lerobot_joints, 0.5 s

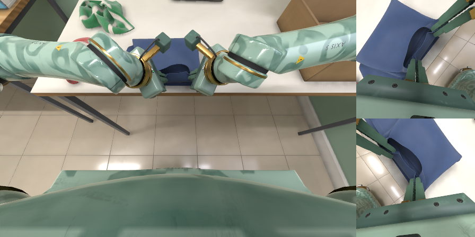R joints 111 36 -97 137 -157 88 11, 492 -49 48, 53 32 -78, 83 -39 41, 3. L joints 98 36 -85 139 78 -101 64, 484 50 46, 53 -31 -79, -82 -42 -39, 4. Torso joints 139. Base. Head 0 69. Camera 221 0 361, 36 0 -93, 0 -100 0
{"right_j1.pos": 111.3, "right_j2.pos": 36.1, "right_j3.pos": -97.2, "right_j4.pos": 137.4, "right_j5.pos": -157.0, "right_j6.pos": 87.9, "right_j7.pos": 11.5, "right_grip.pos": 3, "left_j1.pos": 98.1, "left_j2.pos": 35.8, "left_j3.pos": -84.5, "left_j4.pos": 138.7, "left_j5.pos": 78.3, "left_j6.pos": -101.2, "left_j7.pos": 64.1, "left_grip.pos": 4, "t1.pos": 138.8, "forward.pos": 0.0, "left.pos": 0.0, "turn_left.pos": 0.0, "pan.pos": 0.0, "tilt.pos": 68.8}

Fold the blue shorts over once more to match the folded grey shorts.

{"right_j1.pos": 111.2, "right_j2.pos": 36.4, "right_j3.pos": -97.2, "right_j4.pos": 137.9, "right_j5.pos": -157.1, "right_j6.pos": 88.0, "right_j7.pos": 11.6, "right_grip.pos": 16, "left_j1.pos": 98.2, "left_j2.pos": 35.8, "left_j3.pos": -84.6, "left_j4.pos": 139.0, "left_j5.pos": 78.4, "left_j6.pos": -101.4, "left_j7.pos": 64.5, "left_grip.pos": 17, "t1.pos": 138.8, "forward.pos": 0.0, "left.pos": 0.0, "turn_left.pos": 0.0, "pan.pos": 0.0, "tilt.pos": 68.7}
